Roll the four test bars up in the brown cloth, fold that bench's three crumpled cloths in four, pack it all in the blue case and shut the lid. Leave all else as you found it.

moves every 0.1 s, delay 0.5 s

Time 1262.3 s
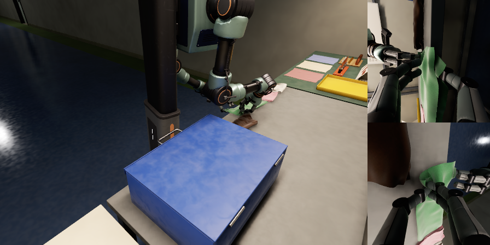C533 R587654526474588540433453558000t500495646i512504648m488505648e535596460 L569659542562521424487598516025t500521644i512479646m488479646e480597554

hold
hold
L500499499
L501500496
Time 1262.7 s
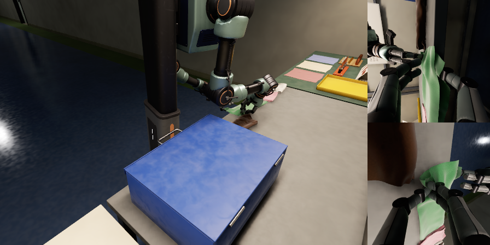C533 R589654525474588541433453558000t500495646i512504648m488505648e537596459 L569657542562521424487598516029t500524645i512477647m488477647e478597554

L502501494
L503500492
L503500492
L502500492
L502500493
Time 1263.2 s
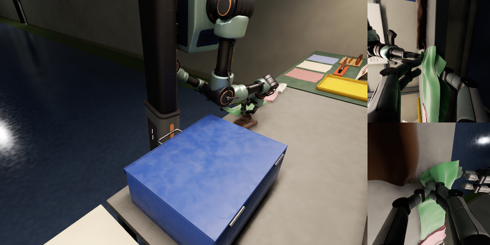C533 R589655525474588541433453558000t500495646i512504648m488505648e537596459 L569657542562521424487598516030t500524645i512477647m488477647e479597553

L501499495
hold
L500499498
R499499499
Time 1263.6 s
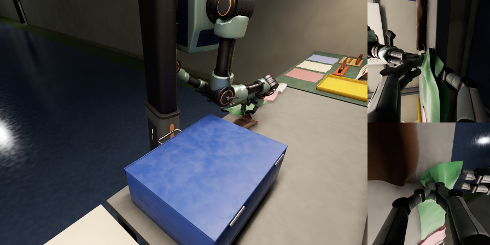C533 R589655525474588541433453558000t500495646i512504648m488505648e537596459 L571657539562521424487598516030t500524645i512477647m488477647e480597552

Li500501500m500501500
Lt500496500i500505500m500505500
L500500499
L499501500t500495500i500505500m500505500
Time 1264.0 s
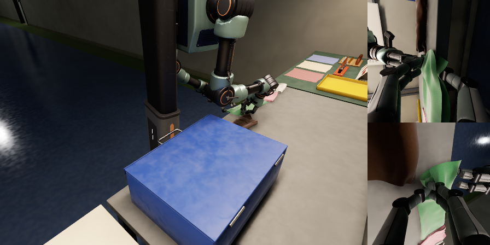C533 R589655525474588540433453558000t500495646i512504648m488505648e537596459 L571657538562521424486598517030t500524645i512477647m488477647e480596551

Lt500495500i500505500m500506500
L499501500t500495500i500505500m500505500
L499501500t500495500i500505500m500506500
L499501500t500495500i500505500m500506500
L499501501t500495500i500505500m500506500
Lt500494500i500505500m500506500
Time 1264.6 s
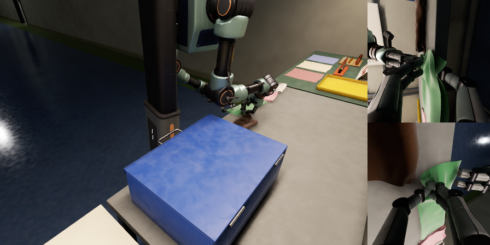C533 R589655524474588541434453558000t500495646i512504648m488505648e537596459 L571658538562521424487598516020t500520646i512483647m488483647e480597551

Lt500494500i500505500m500506500
Lt500494500i500505500m500506500
Lt500494500i500505500m500506500
Lt500493499i500506499m500506499
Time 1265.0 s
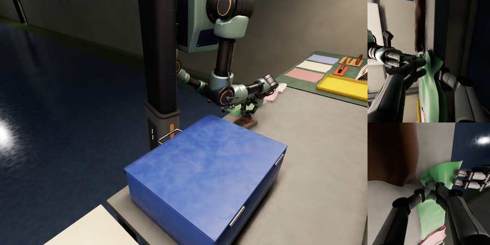C533 R589655524474588541434453558000t500495646i512504648m488505648e537596459 L571659538562521424487598516009t500515646i512488647m488490647e481597552

Lt500494499i500507499
Lt500490495i500507497m500509496
L500499498t500478488i500516492m500518491
Lt500468480i500524486m500527485
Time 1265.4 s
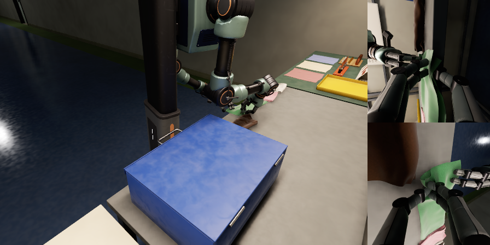C533 R589655525474588541433453558000t500495646i512504648m488505648e537596459 L570659539562521424487598516000t500511647i512493647m488495648e481597552

Lt500466478i500525485m500528483
hold
Lm500527484
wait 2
R501494500500503502500 L501493500497498503500
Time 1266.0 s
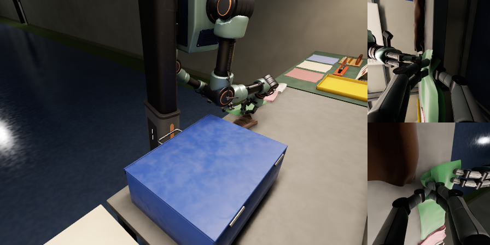C533 R589655525474588541434453558000t500495646i512504648m488505648e537596459 L570659539562521424487598516000t500510646i512495647m488496648e480597552

R502490501499506504500 L503487502495496506500
R503488501499507504500 L504484503494495508500
R502488501499506504500 L503484503494495508500
R502488501500506505500 L502484503494495508500t500471483i500521489m500523487
R502488501500507505500 L502484503494495507500t500477488i500516492m500519491
R503488501499508506500 L503485503494495508500t500482491i500512494m500515493
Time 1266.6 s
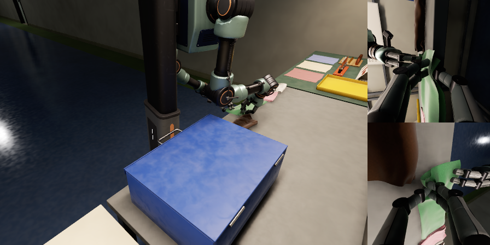C533 R589653525473587541436452560000t500494646i512504648m488505648e538597459 L571657539562521425483598513000t500510646i512495647m488496648e479596551

R502488501498509507500 L502486503494496509500
R502488502497511508500 L502487504494496509500
R501489502497512509500 L502488504494497509500
R501489502497512510500 L502488504494497509500
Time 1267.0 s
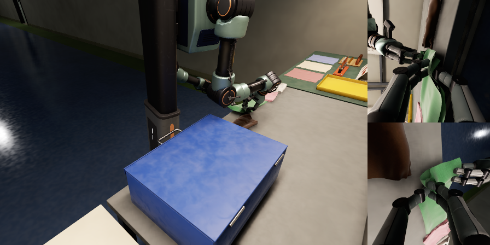C533 R590648525471586543445449566000t500494646i512504648m488505648e540597458 L572651540565522428471596504000t500510646i512495647m488496648e475596548

R501489502497512510500 L502487504494497510500
R501489502496513510500 L502487504495497510500
R501489502497513509500 L502487504495497510500
R501489501497512509500 L501488503494497510500
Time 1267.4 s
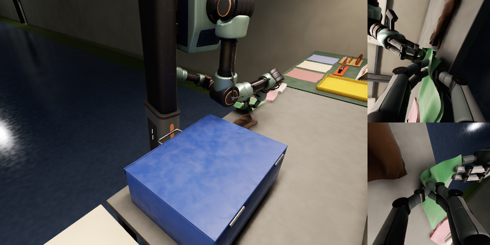C533 R591644526469584544461446575000t500494646i512504648m488504648e543597458 L574645542567525430459591493000t500510646i512495647m488496648e473596546

R501488502497512509500 L502488503494497509500
R501489502497512509500 L502488504495498509500
R501489502497512510500 L502488504495498510500
R499489502497512510500 L500488504495497510500
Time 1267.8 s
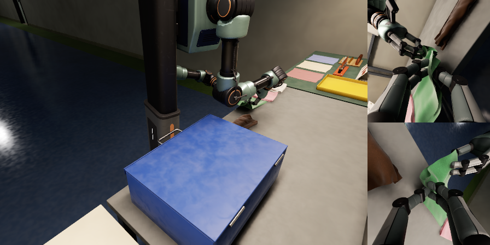C533 R592639527465582546483446583000t500495646i512504648m488504648e545597458 L575640544566529430447583484000t500510646i512495647m488496648e473596546

R497489502497513510500 L499488504495497510500
R494489502498513510500 L495487504495497510500
R491489502498512510500 L493487505495496511500
R489488503498512510500 L491487505496496511500
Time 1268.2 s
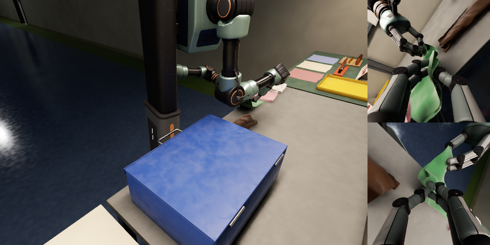C533 R593635528463579549506449586000t500495646i512504648m488504648e548597457 L576636546564532430437573476000t500510646i512495647m488496648e473596546

R489488503499512510500 L491487505496497511500
R489488503499512510500 L492488505496497510500
R489489503498512510500 L492488505496497511500
R489488503499512510500 L492488505496497511500
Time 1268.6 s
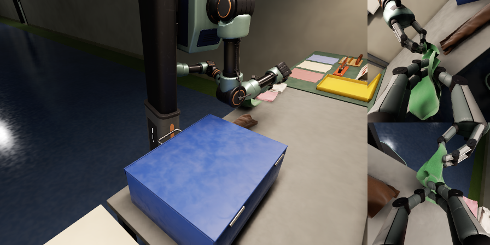C533 R592631529461575553528455585000t500495646i512504648m488504647e548597456 L575631547562537431428561468000t500510646i512495647m488496648e472596546

R489488503499513511500 L491487505496497511500
R489489502499512510500 L491487505496496510500
R489488503498512510500 L491487505496496511500
R489488503498512510500 L492487505496497511500
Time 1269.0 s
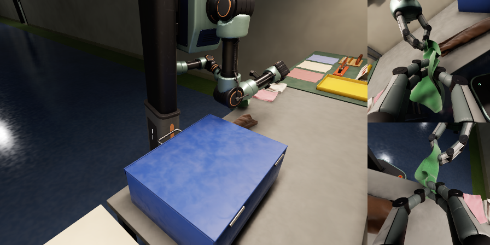C533 R587626531460571558549463579000t500495646i512504648m488504647e544597455 L572626550559542431421547460000t500510646i512495647m488496648e470596547

R489488503499512510500 L492487505496497511500
R489489502499512510500 L492488505495497511500
R490489502499512510500 L492489505496497510500
R493493501 L495492503498498506500
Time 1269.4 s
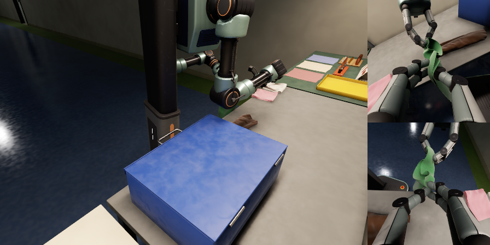C533 R583621532460566564567473569000t500495646i512504648m488504647e539597453 L568621552556548432417531454000t500510646i512495647m488496648e468596550

R497497500500503502500 L497496501499499502500
L499499499
hold
R499499499
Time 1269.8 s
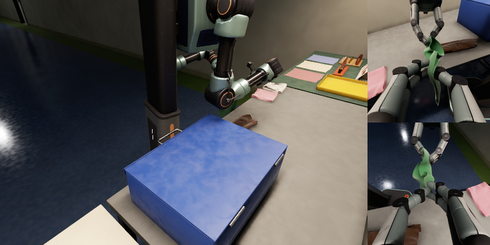C533 R579616534463562569581486557000t500495646i512504648m488503647e534596452 L565616554551552431415514448000t500509646i512495647m488496648e468596554

hold
hold
hold
B500501499
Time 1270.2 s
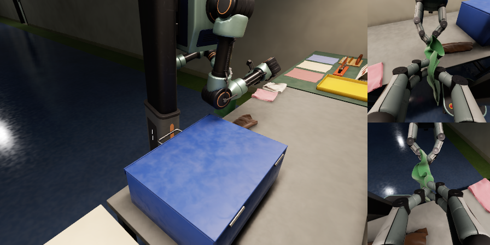C533 R578615534464561570584489553000t500495646i512504648m488503647e533596452 L564615555550553431416510447000t500509646i512495647m488496648e468596555

B501504495
B502509488
B502514479
B503520471
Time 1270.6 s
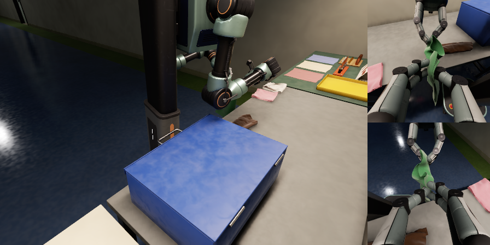C533 R578615534464561570584489553000t500495646i512504648m488503647e533596452 L564615555550553431416510447000t500509646i512495647m488496648e468596555

B505526463
B507532456
B507536449
B508541441
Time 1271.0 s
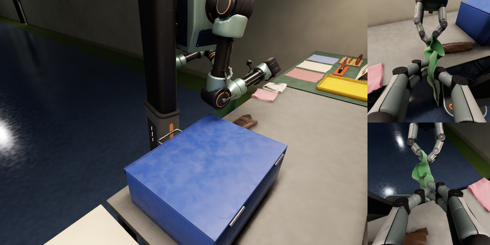C533 R578615534465561571585489551000t500495646i512504648m488503647e530596454 L565615555548553430415511449000t500509646i512495647m488496648e468596559

B509544437
B511548431
B512551426
B513554422
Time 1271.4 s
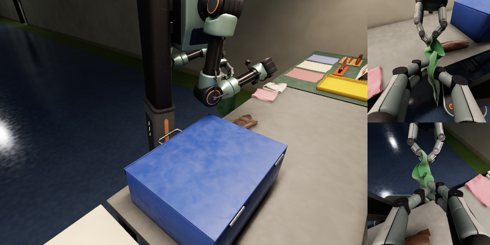C533 R577615535474561575591489541000t500495646i512504648m488503647e520596462 L567615558540553425409511459000t500509646i512495647m488496648e472596574

B513557418
B514558416
B514559415
B514560413
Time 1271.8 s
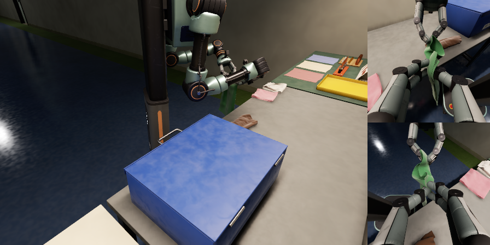C533 R577615538488561578597489523000t500495646i512504648m488503647e507596477 L571615562525553419403511477000t500509646i512495647m488496648e481596596

B514559414
B514559414
B514558416
B513556419
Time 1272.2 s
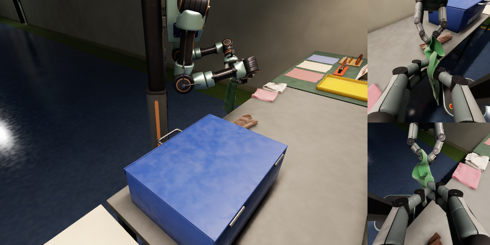C533 R577615541507561579599489499000t500494646i512504648m488503647e494596499 L577615566505553415401511501000t500509646i512495647m488496648e499596621

B513555421
B512551426
B511549430
B510545435
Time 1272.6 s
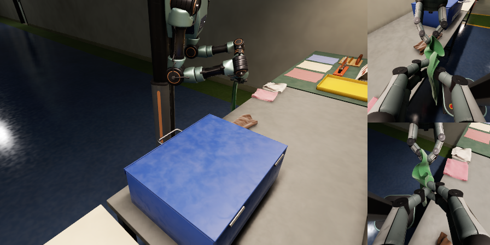C533 R579615544527561574596489474000t500494646i512504648m488503647e488596524 L585615568483553417404511526000t500509646i512495647m488496648e522596641

B509541440
Rt500518490i500484492m500488494 B507536447
Rt500517491 B506533453
B505527462
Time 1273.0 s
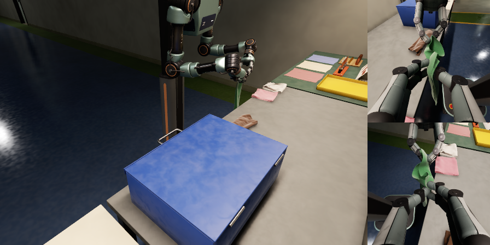C533 R581615546543561566588489453000t500494646i512504648m488503647e487596547 L592615568465552422412511547000t500509646i512495647m488496648e547596653

B504522469
B503516477
B502511484
hold
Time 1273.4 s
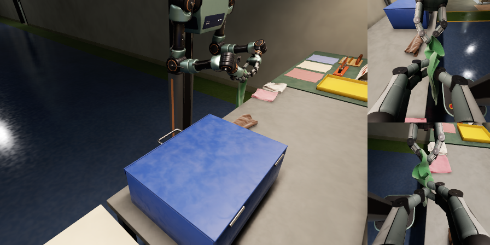C533 R582615548554561558578489439000t500494646i512504648m488502647e490596563 L597615567452552429421510561000t500509646i512495647m488496648e566596658

hold
hold
hold
hold
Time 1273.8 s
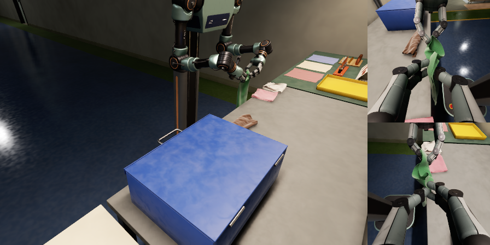C533 R583615548558561553573489433000t500494647i512504648m488502647e492596570 L600615567446552434427510567000t500509646i512495647m488496648e575596660

hold
hold
R499500502499500500500 L500500503500500499500
R499501503498500500500 L501501505500500498500
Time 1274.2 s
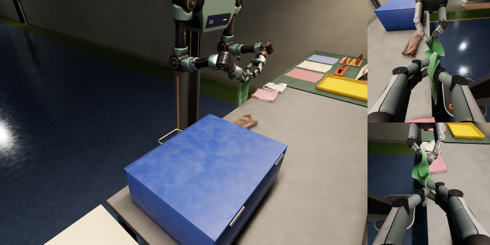C533 R583615548559561553573489432000t500494647i512504648m488502647e492596571 L600615566446553434427511568000t500509646i512495647m488496648e575596660

R499501504498500500500 L502501507500500498500
R500500505498500500500 L503501507500500498500
R500501504497500500500 L503501507500500497500t500482492
R500501504 L502501506
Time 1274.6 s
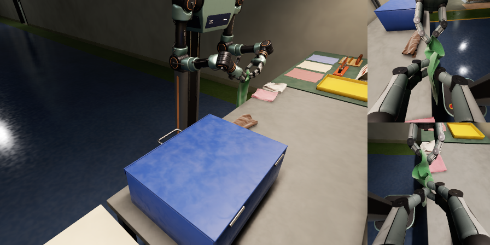C533 R583615548559561553573489432000t500494647i512504648m488502647e493596571 L600615566446553434427510568000t500509646i512495647m488496648e575596660

L501500504
hold
hold
hold
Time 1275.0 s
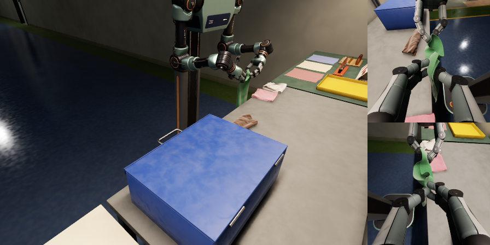C533 R583616550559563551573487433000t500494647i512504648m488502647e494596575 L601616569448554434428513568000t500509646i512495647m488496648e576595663

hold
hold
hold
hold
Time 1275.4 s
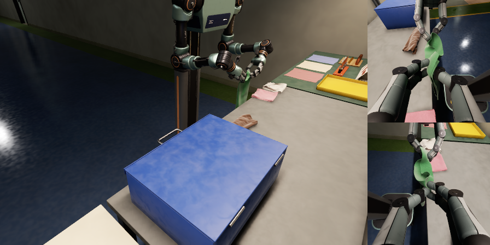C533 R584616550559563550573486433000t500494647i512504648m488502647e494595576 L602616570448555434428514568000t500509646i512495647m488495648e577595665

hold
hold
R506508493499500500500 L507508494500500498500
R514516486498500499500 L514517487
R518520482t500519490i500483492m500487494 L518521483500499498500
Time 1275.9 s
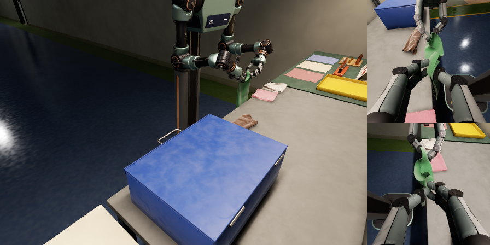C533 R584616550559563550573486433000t500494647i512504648m488502647e494595576 L602616570448555434428514568000t500509646i512495647m488495648e577595665

R518521482499501499500t500522487i500481490m500485492 L519520483500499497500t500480490i500515493m500518491
R517521482499501499500t500525485i500479488m500483490 L519520484t500477487i500518491m500520489
R517519482498500499500t500527483i500477487m500481489 L518519484500500497500t500474485i500520490m500522488
R518516482498500498500t500530480i500475485m500479487 L519516484t500472483i500522488m500525486
R519515480t500532478i500473484m500477486 L521515482500499498500t500470480i500524486m500527484
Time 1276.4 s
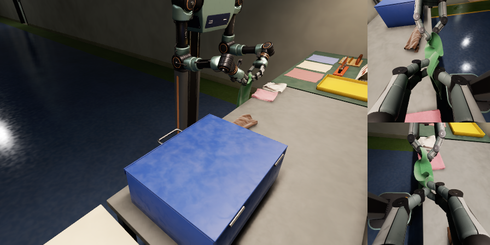C533 R588622546559563550573485433000t500494647i512504648m488502647e498596572 L607622565450556434428515568000t500509646i512495647m488495648e580596659

R520513479499501499500 L522513481t500468479i500525485m500528483
R520512479498501499500 L522512481499500498500
R520512479 L522512481i500525486
R520512479498500499500 L522512481
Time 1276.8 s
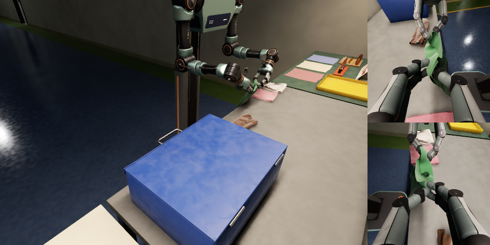C533 R597631538560563549572483433000t500495646i512504648m488502646e503597564 L615631558452557434428517568000t500508646i512495647m488496648e585597651

R519511480498500499500 L521511482499499498500
R518510481498500499500 L520510484
R516508483498500498500 L518508486499500497500
R514506485497501498500 L517506487498500497500
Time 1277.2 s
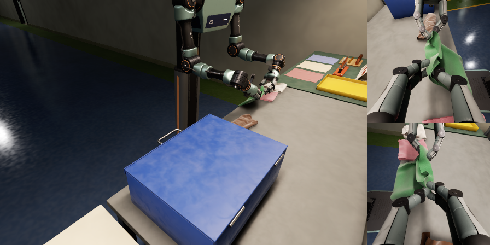C533 R606636529562563548572481433000t500495646i512503648m488502646e511596555 L624637549452557433429519567000t500508646i512495647m488496648e594595642

R513506485497501498500 L516506488498499497500
R513506485497500498500 L516506488498499497500
R513506485497500498500 L516505488
R512505486 L515505489499500497500
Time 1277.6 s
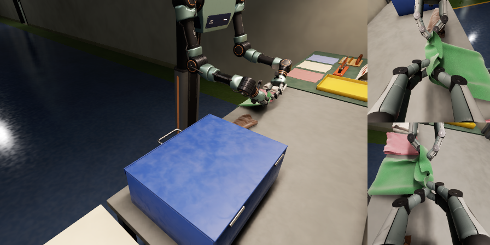C533 R614641522563562547572478434000t500495646i512503648m488502646e519593547 L632641542453557432429522567000t500508646i512495647m488496648e601592634

R507503491 L510503494
R501500496 L504500499
hold
hold
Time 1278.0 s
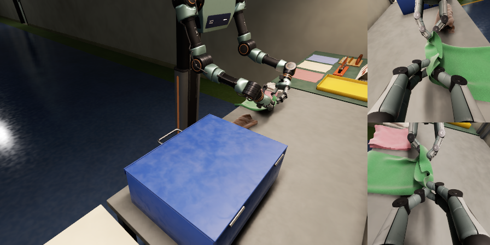C533 R620644516565562545571474434000t500495646i512503647m488502646e525590541 L639644536455556430429526566000t500508646i512496647m488496648e608589627

R497499500499500500500
hold
hold
hold
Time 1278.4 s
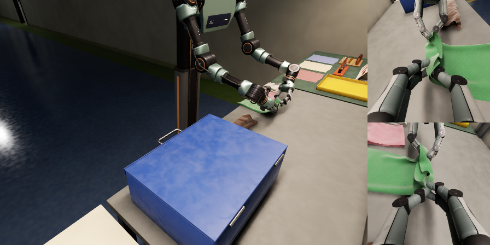C533 R623645513565562545570473434000t500495646i512503647m488502646e527588539 L641645533456556430430527566000t500508646i512496647m488496648e610587625

hold
hold
hold
hold
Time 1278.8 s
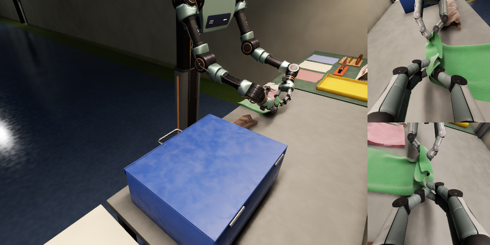C533 R623645513565562544570473435000t500495646i512503647m488502646e527588539 L641645533456557430430527566000t500508646i512496647m488496648e610587625

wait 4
R499498498 L503498501
R500496497 L504496501
R498492499499500499500 L503492503499500499500
R495489504498500499500 L499489508
R491486510498500499500 L495486513499499498500
R489484513498500498500 L493483516498499498500
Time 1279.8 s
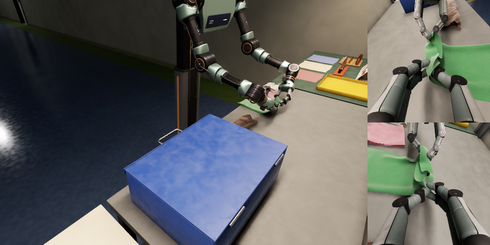C533 R623645513565562544570473435000t500495646i512503647m488502646e527588539 L642645533456556430430527566000t500508646i512496647m488496648e611587625

R487485515498500498500 L492484518498500497500
R487487516497500498500 L491486519498500497500
R486489516497500498500 L491488519498500497500
R485490517497500497500 L490489520497500497500
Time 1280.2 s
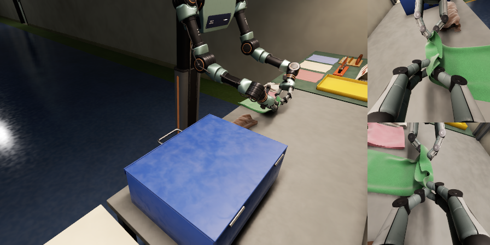C533 R622641515566561543570471435000t500495646i512503647m488502646e525590542 L641642535457556429430529565000t500508646i512496647m488496648e608589628

R485492518497500497500 L489492520497500497500
R485496518497500497500 L489495521497500497500
R486501516497500497500 L490500519497500497500i500524486m500527484
R487505515496500497500 L491504517497500496500
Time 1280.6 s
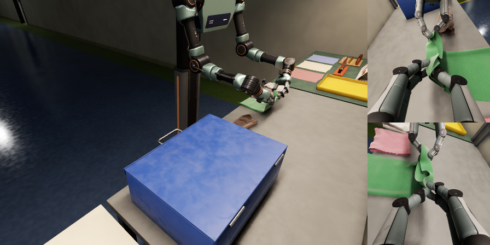C533 R618636521568560541569466436000t500495646i512503647m488502646e519593550 L637636541459555427431534564000t500508646i512496647m488496648e602593636

R487507514496500497500 L491507517497500496500
R488507514497500497500 L491507516497500496500
R488508513497500497500 L491508516497500497500
R488508512496500497500 L492508514497500497500
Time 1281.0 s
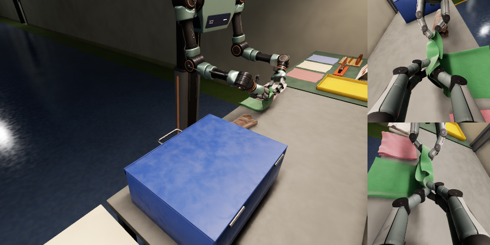C533 R613635528571559539567461437000t500495646i512503647m488502646e513595559 L633634548461554425433540563000t500507646i512496646m488496648e596595645

R489509511496500497500 L493509513497500496500
R490510510497500497500 L493510513497500496500
R490511510497500497500 L493510512497499497500
R490510509497500497500 L493510511498499497500
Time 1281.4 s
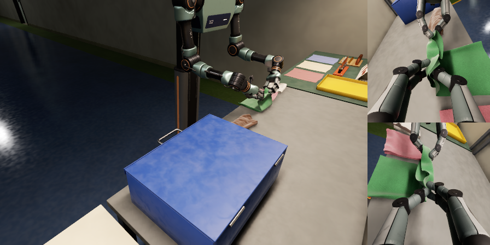C533 R609638534574557537565455439000t500495646i512503647m488502646e507596566 L629638554464552423435545561000t500507646i512496646m488496648e591596652

R492506506 L496506508
L499501505499500499500
R498499499499501500500
R498499499
